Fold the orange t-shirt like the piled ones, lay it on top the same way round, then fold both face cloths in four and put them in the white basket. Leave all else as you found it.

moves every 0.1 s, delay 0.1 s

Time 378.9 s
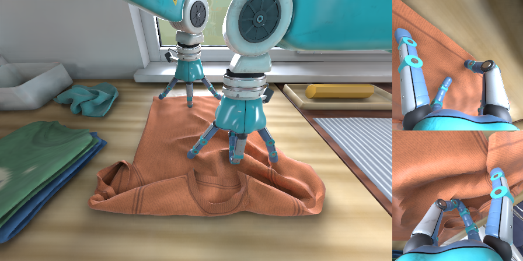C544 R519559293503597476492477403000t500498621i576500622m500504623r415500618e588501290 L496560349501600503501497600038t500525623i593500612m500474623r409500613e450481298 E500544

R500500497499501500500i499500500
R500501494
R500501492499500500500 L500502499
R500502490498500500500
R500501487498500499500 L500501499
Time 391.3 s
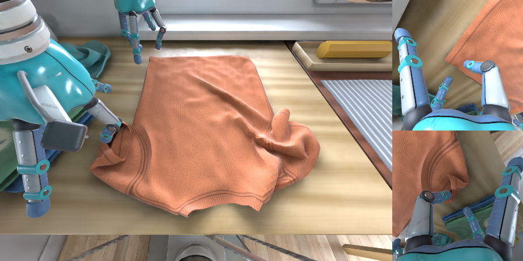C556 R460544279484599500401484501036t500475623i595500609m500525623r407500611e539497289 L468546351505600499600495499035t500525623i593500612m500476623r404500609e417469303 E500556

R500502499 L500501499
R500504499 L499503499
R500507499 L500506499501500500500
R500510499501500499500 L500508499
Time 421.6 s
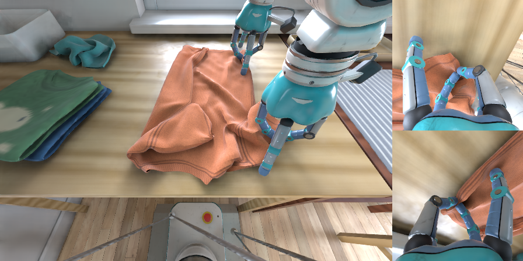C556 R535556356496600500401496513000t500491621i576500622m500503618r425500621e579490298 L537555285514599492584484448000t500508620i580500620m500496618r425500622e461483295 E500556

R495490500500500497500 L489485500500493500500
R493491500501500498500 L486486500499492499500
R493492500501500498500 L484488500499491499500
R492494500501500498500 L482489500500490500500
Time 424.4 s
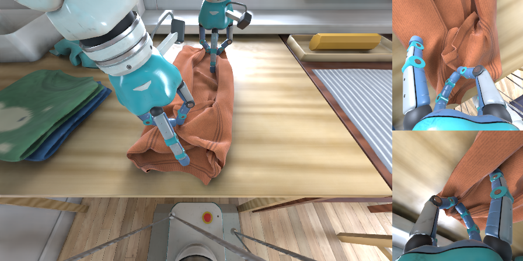C556 R515555358508599510401506514000t500491621i576500622m500503618r425500621e556487298 L490551290526596507593473526000t500508620i580500620m500497618r425500622e407482299 E500556

hold
hold
hold
hold
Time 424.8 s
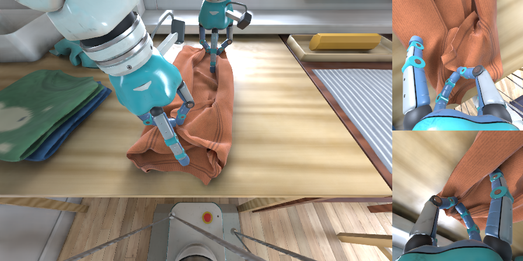C556 R515555358508599510401506514000t500491621i576500622m500503618r425500621e556487298 L490551290526596507593474526000t500507620i580500620m500498618r425500622e408482299 E500556

hold
hold
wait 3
R498499500 L499500499
R496500500 L498501499
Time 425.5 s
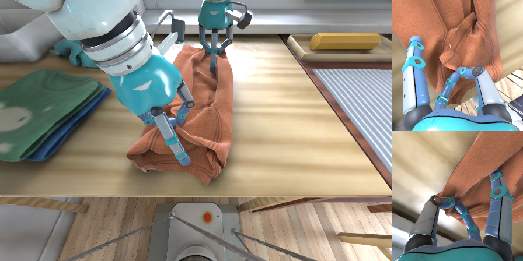C556 R515555358508599510401506514000t500491621i576500622m500503618r425500621e556487298 L490551290526596507593473526000t500507620i580500620m500498617r425500622e408482299 E500556

R495501499501499500500 L497502500
R496501499501499501500 L498503500500499501500
R497501499 L498503499
R496501500 L498502499
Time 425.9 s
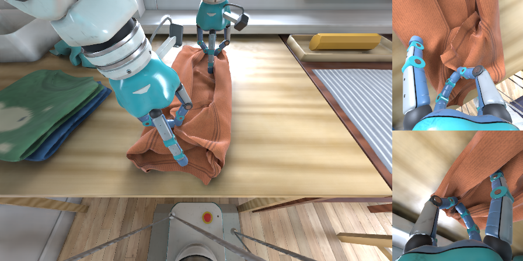C556 R513555359507599510401505513000t500491621i576500622m500503618r425500621e554488298 L490552290525597507593474526000t500507620i580500620m500498617r425500622e407483298 E500556

hold
R498501499
hold
hold
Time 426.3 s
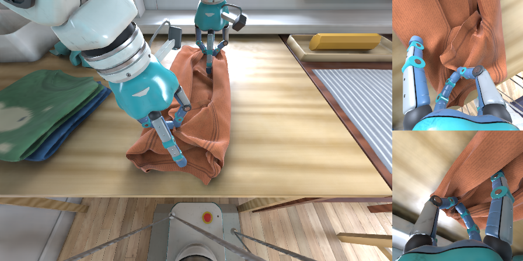C556 R512556359507599510401505513000t500491621i577500621m500503618r425500621e552487298 L489553290525597507593474526000t500507620i580500620m500498617r425500622e407483298 E500556

R498500499 L498498499m500528473
R496500499t500519487i504500498m500478482r495500498 L496498499t500483488i504500497m500520483r495500497
R495500499t500501497i512500493m500500498r487500493 L495498500t500501498i511500492m500498499r488500494
R494499500t500493502m500511504r484500490 L494498499t500508503i513500491m500487505r485500491
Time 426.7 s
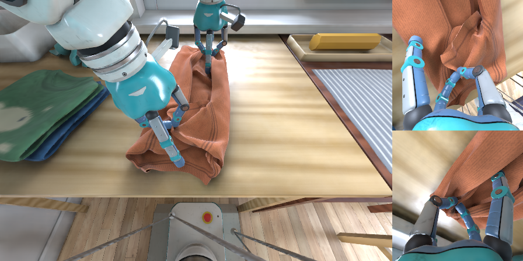C556 R511556359507599510401505513000t500491621i578500621m500504618r422500620e552487297 L488553290525597507593474526000t500507620i581500619m500498618r422500621e406483298 E500556

R494498500501500502500t500485503i512500492m500520505r486500491 L494497499t500518503i511500492m500476505r487500492
R493497500501500504500t500485503i511500492m500521505r489500492 L493496499t500511503i507500495m500483506
R494497499500500505500t500492501m500512502 L493495500t500511501i505500496m500486502r495500496
R493496499500500504500t500499500i505500496m500504501r498500498 L493493500t500505500
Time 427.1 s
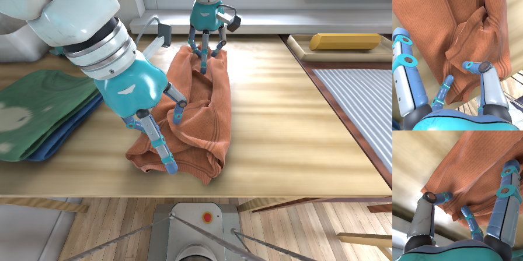C556 R508555359503599511401501513031t500477623i593500611m500521623r405500610e550487297 L485552290525597507593474526029t500522623i594500610m500479623r410500614e403482297 E500556

R493494498500500503500 L493489500m500496500r497500497
R494491497 L494486499t500501500r497500497
R497485496m500499500 L494481500r497500497e494483501
R500480495 L494477501r494500495
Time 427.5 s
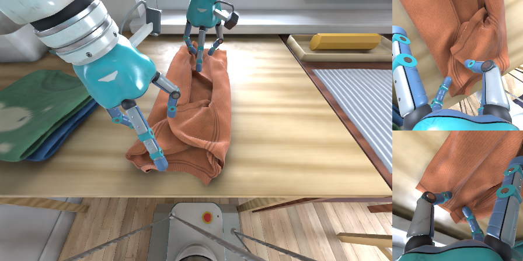C556 R506553358499599510401498513032t500477623i596500609m500523624r404500609e551487297 L482547290525597507593474526038t500526623i596500609m500474623r409500613e400479297 E500556

R501485497 L496484501
L498494500r497500497
Lr499500498
Lr499500499
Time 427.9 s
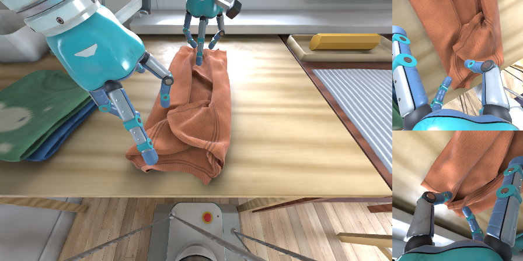C556 R506549357499599510401498513032t500477623i596500609m500523624r404500609e555486298 L481542291525597507593474526039t500526623i596500609m500474623r405500610e398474297 E500556

Lr498500498
Lr498500498
R500498499 L500498499r497500497
R503495497500498499500 L498495501500499501500
R506491496500495499500t500499500m500501500 L496491504499498502500r497500497
R510487495499492498500 L493487507499496503500
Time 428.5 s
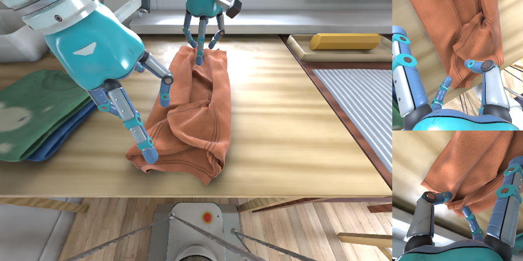C556 R506548357500599510401498512032t500477623i596500609m500523624r404500609e555485299 L480542291524597507593475527039t500526623i596500609m500474623r407500611e398473297 E500556

R513483494498491498500 L491484509498495503500
R515481493498489497500t500499500m500501500e520489505 L488482510498494504500
R516481492498487497500t500499500m500501500 L487481512498494505500
R516483492498486497500 L487483513498493505500
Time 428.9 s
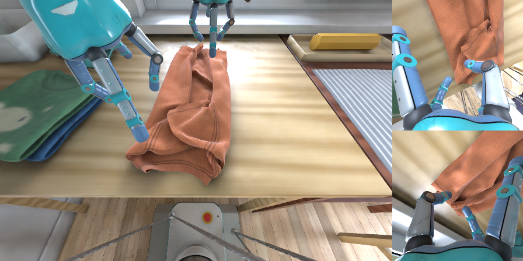C556 R511542355501600508400502498033t500476623i596500609m500524624r404500609e563483300 L476536295519598506592480534039t500526623i596500609m500474623r407500612e396467297 E500556

R516488492498486498500 L487487513498493505500
R515491492498486499500 L487490511498493504500
R515492492498486500500t500499500m500501500 L487491511498493503500
R515493492498485500500 L487492511499493503500
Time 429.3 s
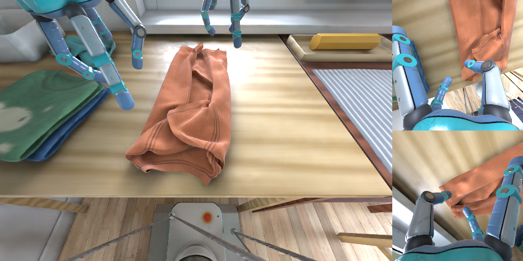C556 R518536352503600506403504477035t500476623i596500609m500524624r404500608e572480301 L470530301512599504589487544039t500526623i596500609m500474623r407500612e393462296 E500556

R515494493498485500500 L487493511499493503500
R514494493499486500500 L487493511499493503500
R514494493499486500500 L487493510498493502500
R514495493498486500500 L488494510498492502500
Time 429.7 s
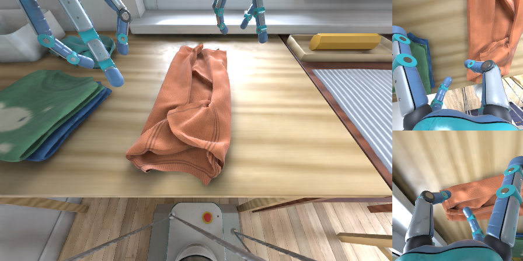C556 R524534349502600505410503456037t500475623i596500609m500525624r404500608e580479301 L465527306507600503584492553039t500526623i596500609m500474623r407500612e391459294 E500556

R513495493498486500500 L488495510499493503500
R513496493498486501500 L488495510499493503500
R512497494499486501500 L488496509499493503500
R511497494499487500500 L490497508499493502500
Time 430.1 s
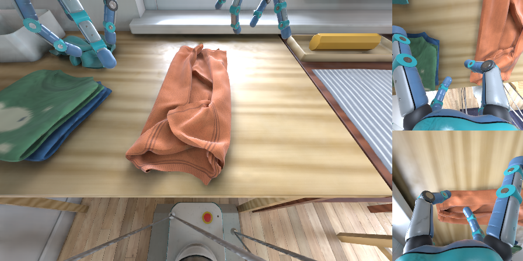C556 R530533346500600502422501438037t500475623i596500609m500525624r404500608e587479299 L459525310504600501578496562039t500526623i596500609m500474623r407500612e389458293 E500556

R509497495499489500500 L492498506499495502500
R507498496499492500500 L493498505499496502500
R504499497499494500500 L495498503500497501500
R502499498
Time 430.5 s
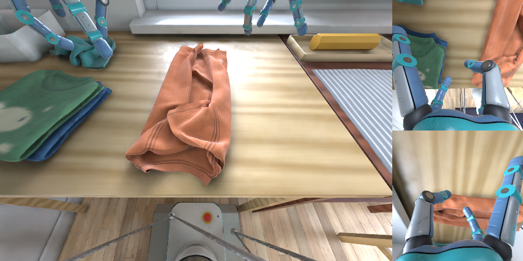C556 R534532344500600501433500426037t500475623i596500609m500525624r404500608e591478298 L455525314500600500573500569039t500526623i596500609m500474623r407500612e388457292 E500556

L499499500
hold
hold
B500500501
